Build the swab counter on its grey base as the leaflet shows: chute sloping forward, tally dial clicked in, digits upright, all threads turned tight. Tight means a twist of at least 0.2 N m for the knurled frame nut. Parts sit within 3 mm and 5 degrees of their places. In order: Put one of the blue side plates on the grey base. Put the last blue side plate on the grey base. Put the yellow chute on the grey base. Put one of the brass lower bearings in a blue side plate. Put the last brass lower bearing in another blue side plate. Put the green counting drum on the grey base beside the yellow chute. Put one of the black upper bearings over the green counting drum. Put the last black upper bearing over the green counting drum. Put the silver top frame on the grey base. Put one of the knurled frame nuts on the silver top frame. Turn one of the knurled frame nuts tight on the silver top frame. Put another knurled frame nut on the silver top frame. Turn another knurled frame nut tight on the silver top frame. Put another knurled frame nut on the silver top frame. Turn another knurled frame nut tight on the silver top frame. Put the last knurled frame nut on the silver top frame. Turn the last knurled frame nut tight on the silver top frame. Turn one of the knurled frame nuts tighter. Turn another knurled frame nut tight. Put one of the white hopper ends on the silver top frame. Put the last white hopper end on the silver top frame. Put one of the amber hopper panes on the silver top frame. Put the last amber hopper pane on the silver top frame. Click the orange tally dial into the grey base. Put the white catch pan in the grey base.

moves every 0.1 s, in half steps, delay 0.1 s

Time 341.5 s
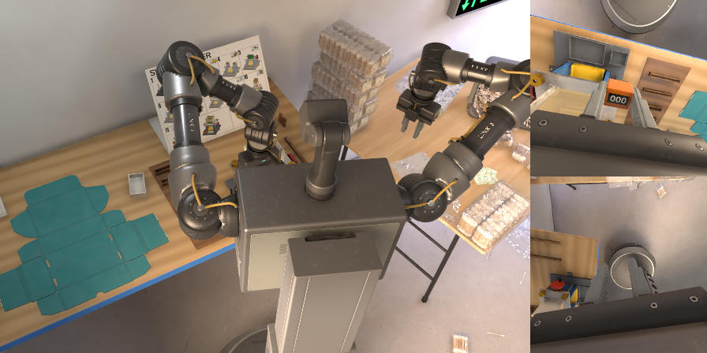C550 R623812560500600500580500440028e671732525 L514847534500600500413499451035e464746544

L505516491
hold
hold
L500500500
L500504500
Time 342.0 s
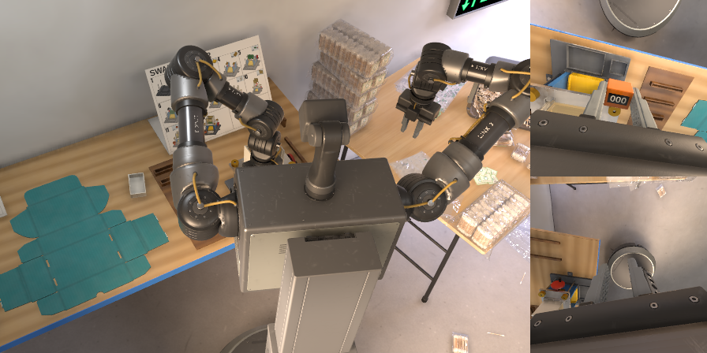C550 R623812560500600500580500440028e671732525 L515851532500600500413500450035e465748544

L500522500
L499544502
L499564502
L497572501502500501500
L498576499
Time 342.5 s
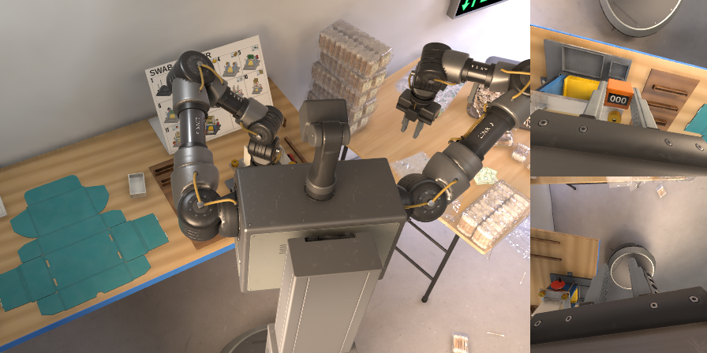C550 R623812560500600500580500440028e671732525 L515860532500600499413500450035e467759547

L498574499e515560511
L500566500e512556507
L500556500503502499500
L498540499
L497528501
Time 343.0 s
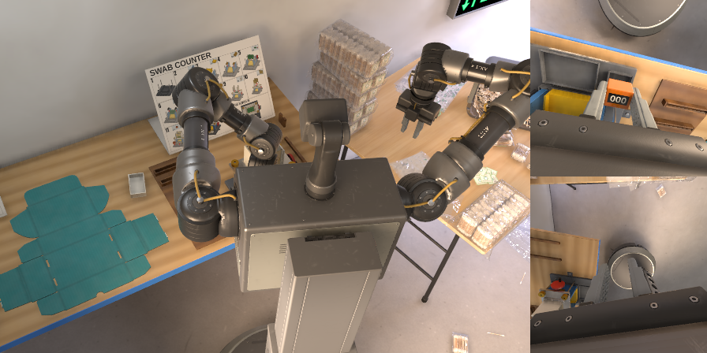C550 R623812560500600500580500440028e671732525 L515877532499600501413500451035e469772549

L500522500
L500522500
L500520500
L500516500
L500518500
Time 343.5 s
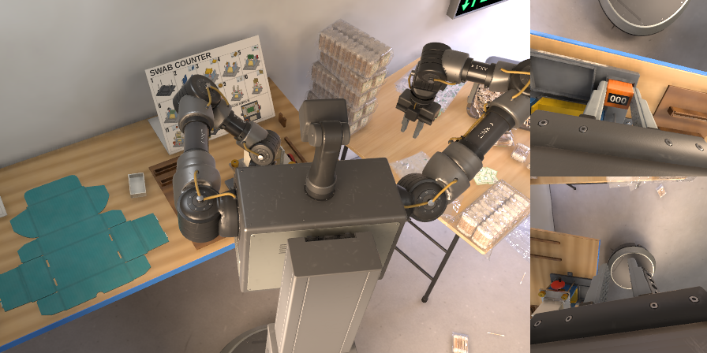C550 R623812560500600500580500440028e671731525 L515882533500600501413500451035e469776549

L500520500
hold
hold
L500514500
L500506500
L500500500
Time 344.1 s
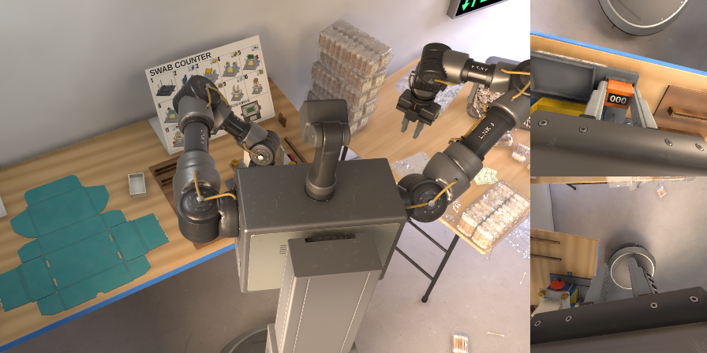C550 R623812559500600500580500440028e671732525 L515882533499600501413500451035e469776549

L500494500
hold
hold
L500498500
L500502500
L500504500
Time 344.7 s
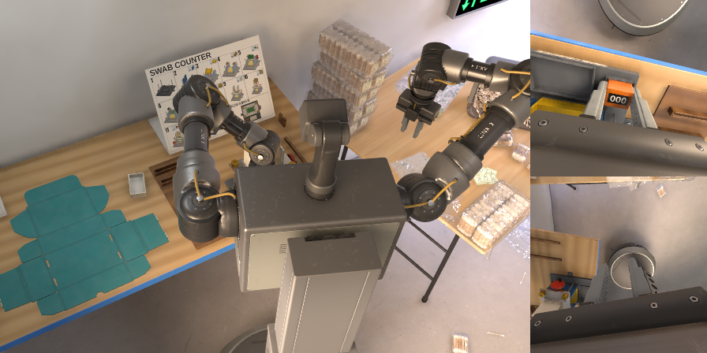C550 R623812560500600500580500440028e671731525 L515882533500600501413500451035e469776549

hold
hold
L500504500500500500525
hold
hold
hold
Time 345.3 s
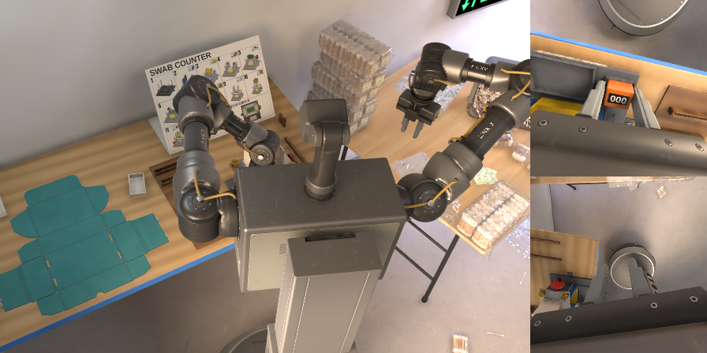C550 R623812560500600500580500440028e671732525 L515882533499600501413500451055e469776549

hold
hold
L501488498
L500468500
L495438504
L490412510
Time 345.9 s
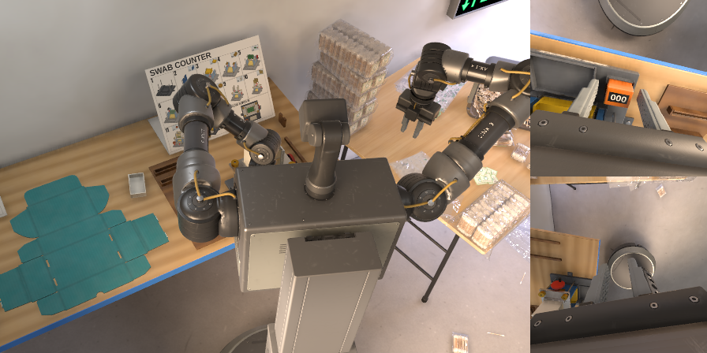C550 R623812560500600500580500440028e671732525 L515878533499600501413500451060e468771549

L485392514e472396484
L477376519e462382474
L474368522e455380463
L473368524e448386454
L467386525
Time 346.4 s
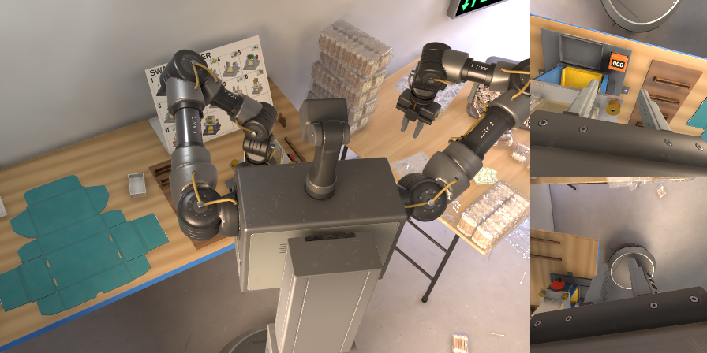C550 R623812560500600500580500440028e671732525 L510849537500600501413500451060e458744542

L460412530
L440450542500498500500
L416492555500494500500
L394526561498484499500
L385550557498468499500e417544480
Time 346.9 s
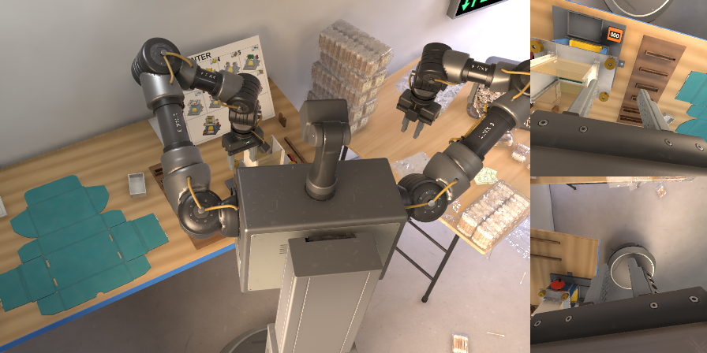C550 R623812559500600500580500440028e672732525 L495835547500600501414500448060e440738533

L383562548500454500500
L383564539502446501500
L380564533502442501500
L377564527500440500500
L376566512500436500500
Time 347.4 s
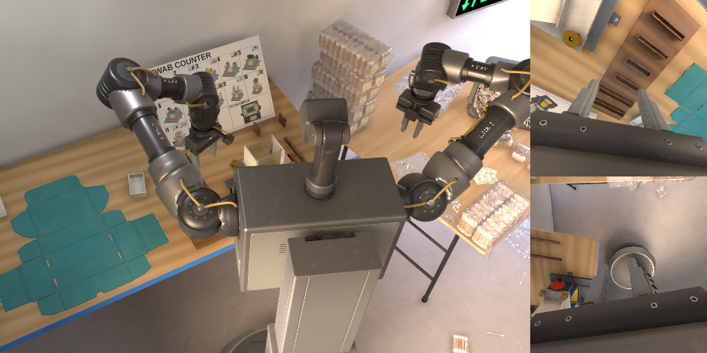C550 R623812560500600500580500440028e672731525 L466850558500600500443500418060e420752526

L377566494500432500500e425566450
L379564486500430500500e428568445
L379564491500430500500
L384560505502434501500
L393558518499444502500
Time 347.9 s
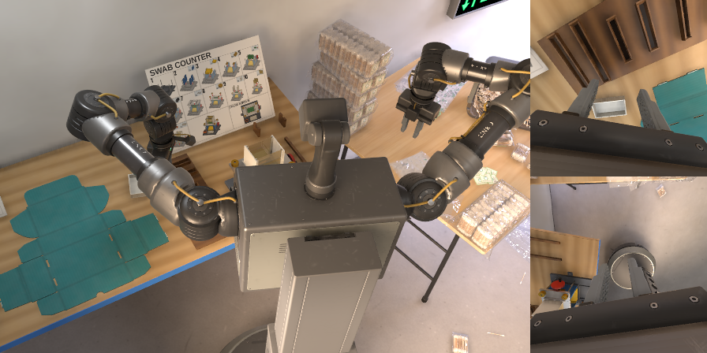C550 R622812560500600500580500440028e672731525 L435867557501600500497500400060e404767514

L413550524499460502500
L438540520502480501500
L464524514502494501500
L484510504
hold
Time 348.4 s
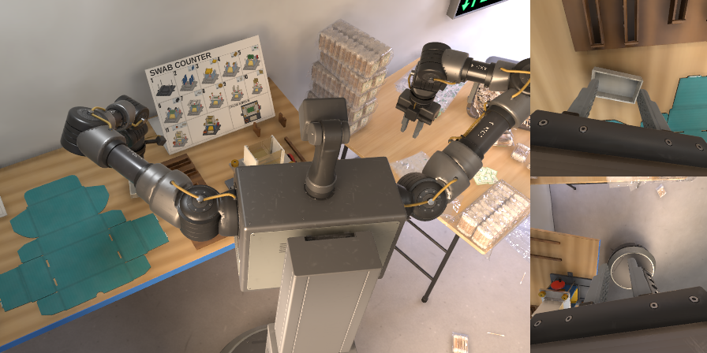C550 R622812560500600500580500440028e672731525 L418877561501600499522499402060e403773513

L500500500
hold
L502500501500500500540
L502502501500500500540
L500504500500500500540
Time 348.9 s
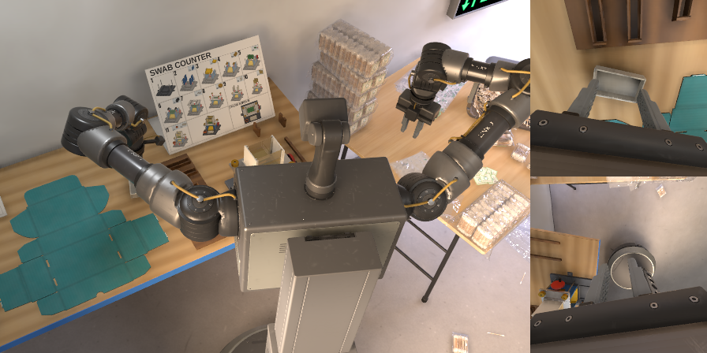C550 R622812560500600500580500440028e671731525 L418877561500600499521499402067e403773513

L500506500500500500540
L500506500500500500527
hold
L500506500
L501516498
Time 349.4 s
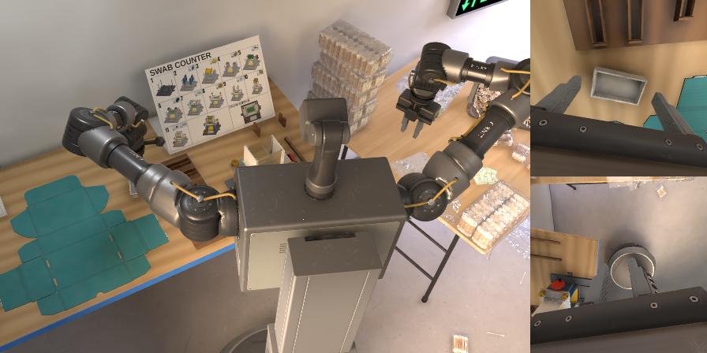C550 R623812560500600500580500440028e671731525 L418878561500600499521499402108e403774513

L501528498502500501500
L500534500
L499534502
L499520502
L500508500
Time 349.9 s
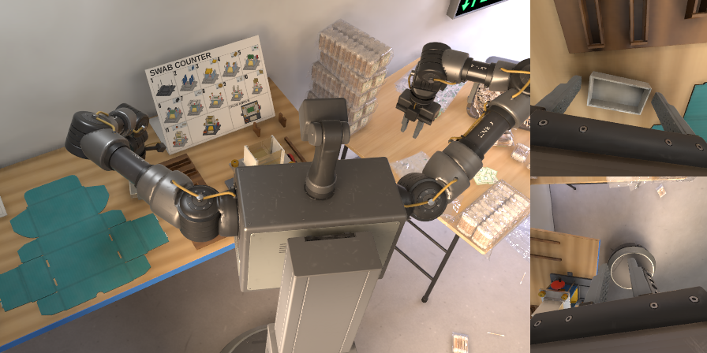C550 R622812560500600500580500440028e672731525 L418885561500600500521500402108e404778515

hold
hold
L500500500500500500460
L500500500500500500460
L500500500500500500460
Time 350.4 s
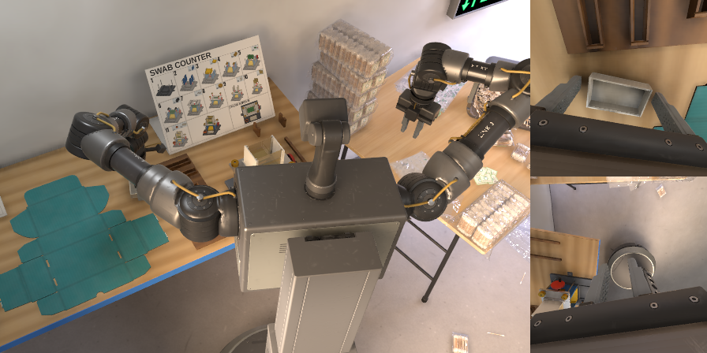C550 R623812560500600500580500440028e672731525 L418885561500600500521500402097e404778514

L501500498500498500460
L500498500500498500460
L500498500500500500490
L500484500500502500490
L501460498500500500490
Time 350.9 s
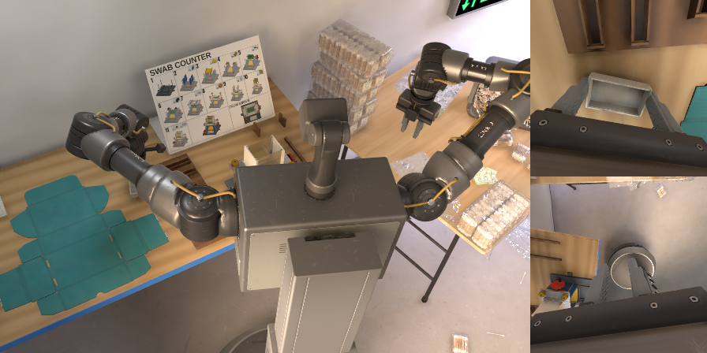C550 R622812560500600500580500440028e672731525 L418884561500600500522500402085e404778514

L511432497500502500500
L528414495500506500500
L558410491500516500500
L589414486498528499500
L613420484497536501500
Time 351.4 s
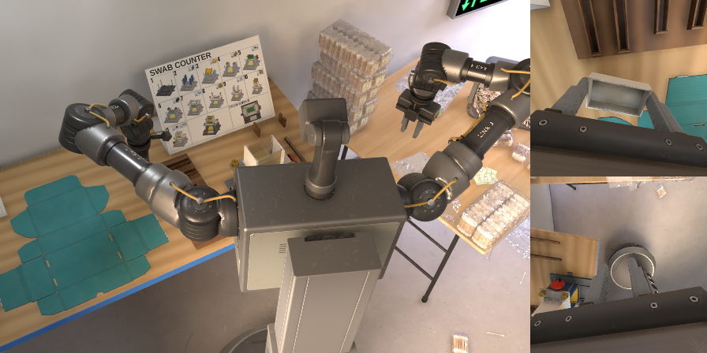C550 R622812560501600500580500440028e671731525 L428865560500600501512501401085e403767512

L620424488497542501500
L621426498498544499500
L620424511498544499500
L621424518498544499500e577442555
L621426518500542500500e583440552
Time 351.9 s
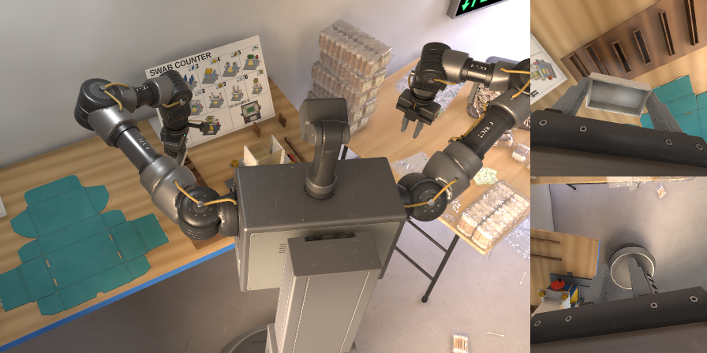C550 R622812560501600500580500440028e671731525 L458846560500600500475500403085e416754523

L621426514500540500500e584444546
L623426506500540500500e586444540
L625436500498540499500e590448535
L631456492498542499500
L634476482498542499500
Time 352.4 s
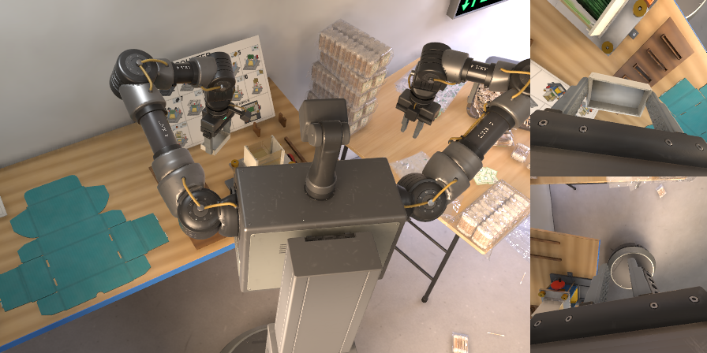C550 R622812560501600500580500440028e671732525 L489830561500600500443500418085e438741534

L637490474501542498500
L634498463501542498500
L627500450501544498500
L610510445498540499500
L587526448498530499500
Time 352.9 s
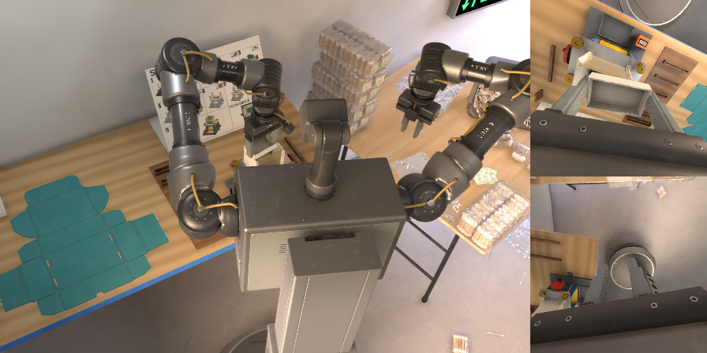C550 R623812560500600500580500440028e671731525 L521830552500600500418500443085e464739541

L560558458500518500500
L541596468
L527624476e545586530
L522634482e540600527
L517632487501500498500e532600521
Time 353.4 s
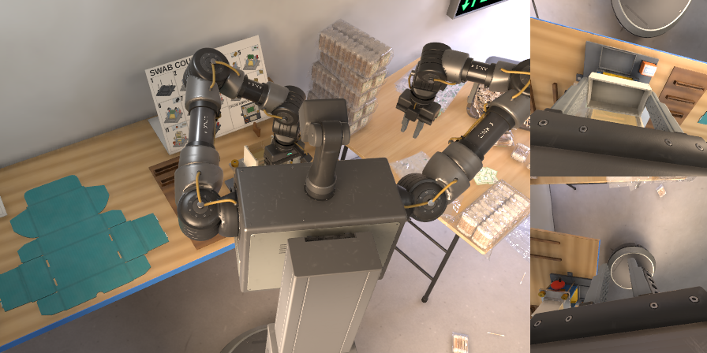C550 R623812560500600500580500440028e671731525 L532853544500600500413499450085e478756547

L513624489
L507604492
L502576497
L501548498
L500522500
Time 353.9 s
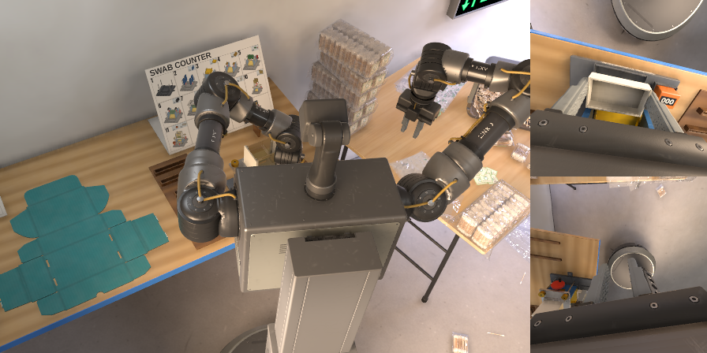C550 R623812560500600500580500440028e671732525 L534877542500600500413500450085e483774549

hold
hold
hold
L498510499502500501500
L498522499
L500528500501502503500
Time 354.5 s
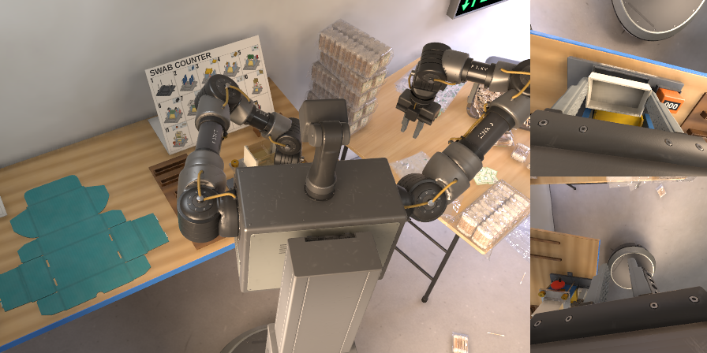C550 R623812560500600500580500440028e671732525 L534879542500600501413500450085e483777549

L500524500
L500514500502500501500
L500506500
hold
hold
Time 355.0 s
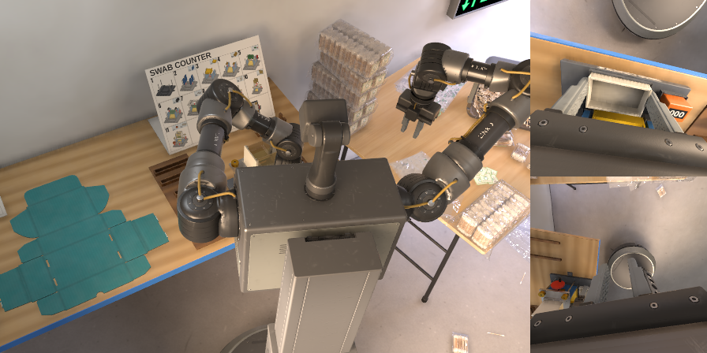C550 R623812559500600500580500440028e671732525 L534882542499600501413500451085e484779549

hold
L500504500500500500516
hold
hold
L498502499499500502500
hold
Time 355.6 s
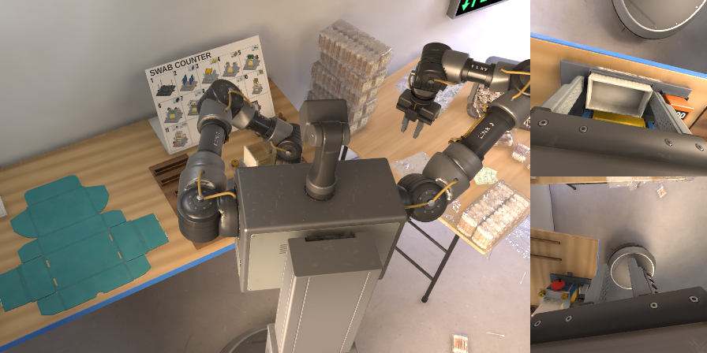C550 R623812560500600500580500440028e671732525 L534883542499600501413500451101e484779549

hold
L498488499
L498468499
L494438503
L485412505500498500500
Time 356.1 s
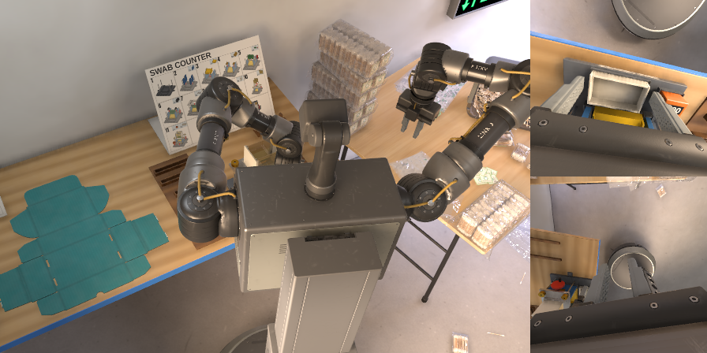C550 R623812560500600500580500440028e671732525 L533877543499600501413500451101e483774549

L474392508500494500500
L465382512500490500500
L460376514500486500500
L457376515500486500500e443400475
L448382514497482501500e435404468
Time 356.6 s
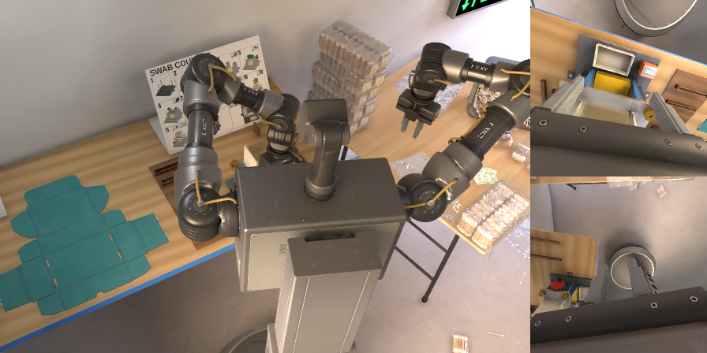C550 R623812560500600500580500440028e671732525 L525848545499600502418501443101e471751546

L433392517497478501500
L411416519498474499500
L390444523500470500500
L376464519500466500500
L369470513500464500500e386482446
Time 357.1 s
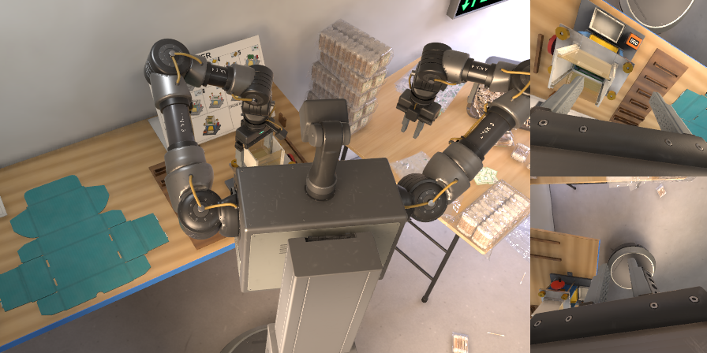C550 R623812560500600500580500440028e671732525 L502829550500600501433501426101e447738536

L370470502498466499500e394466431
L372470494497468501500e402468426
L374470486499468502500e404480422
L374470479500466500500e401494416
L374472470500466500500e410488407
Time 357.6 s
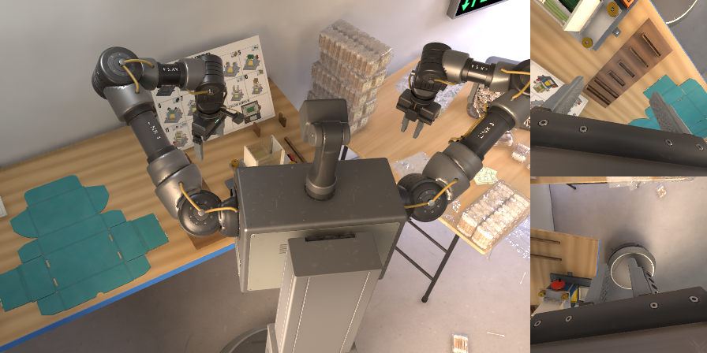C550 R623812560500600500580500440028e671732525 L471821548500600500457500410101e421733517

L376470464500466500500e419484399
L385470455499470502500e427492401
L399474452499476502500e435504408
L419478456499484502500
L441484466
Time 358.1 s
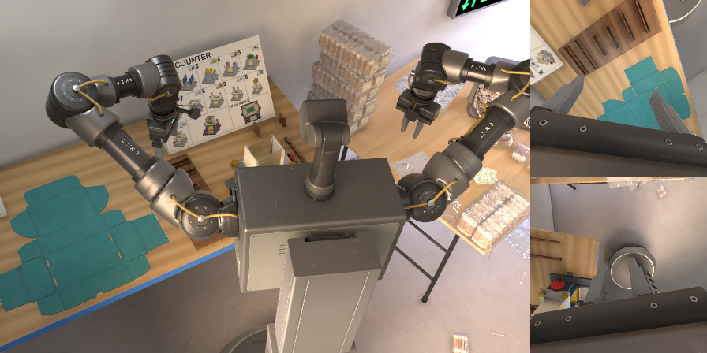C550 R623812559500600500580500440028e671732525 L444815538501600501479501402101e403733493

L465492480499498502500e483498465
L484496491e497492485
hold
hold
hold
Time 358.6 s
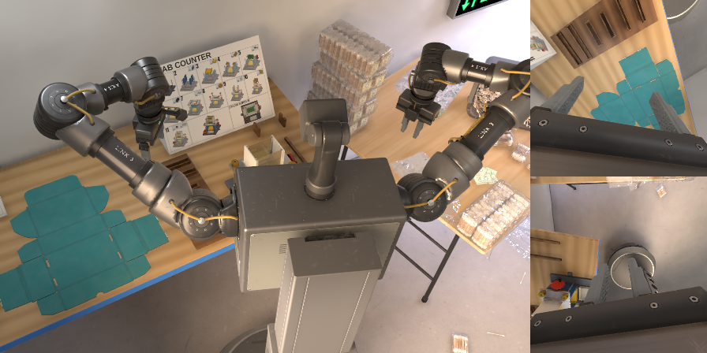C550 R623812560500600500580500440028e671732525 L439814535500600500480500402101e401732489

hold
hold
hold
hold
hold
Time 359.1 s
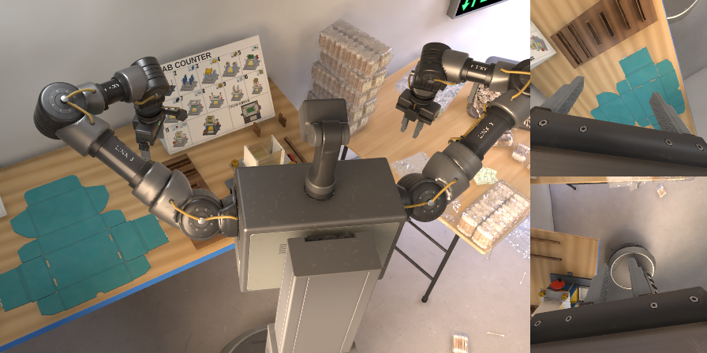C550 R623812560500600500580500440028e671731525 L439814535500600500480500402101e401732489

hold
hold
hold
hold
hold
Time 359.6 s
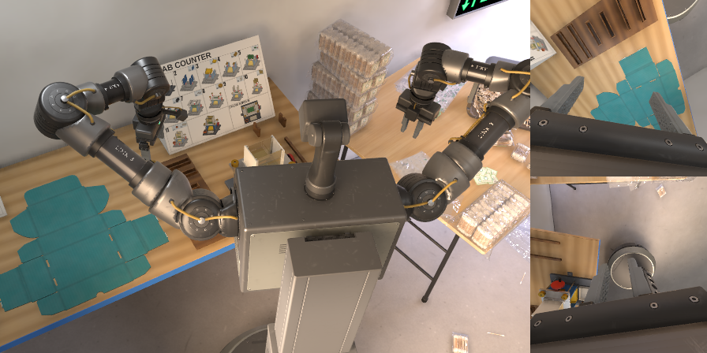C550 R622812560500600500580500440028e671731525 L439814535500600500480500402101e401732489

done
